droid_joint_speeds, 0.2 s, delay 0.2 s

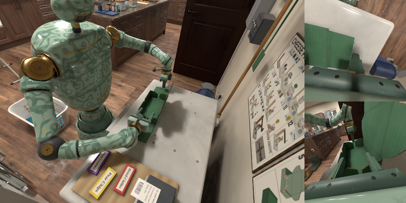R joints 51 37 -58 91 148 -56 110, 486 -22 67, -2 99 -14, 100 2 1, 63. L joints 57 56 -53 108 110 -121 89, 461 316 12, 0 2 -100, -8 100 2, 0. Torso joints 283. Base. Camera 695 -495 656, -26 67 -70, 90 42 7

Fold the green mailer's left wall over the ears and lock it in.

[0.00, 0.00, 0.00, 0.01, 0.00, 0.00, 0.00, 0.43, 0.13, 0.03, -0.03, 0.04, 0.16, -0.10, 0.10, 1.00, 0.000, 0.000, 0.000, 0.00]
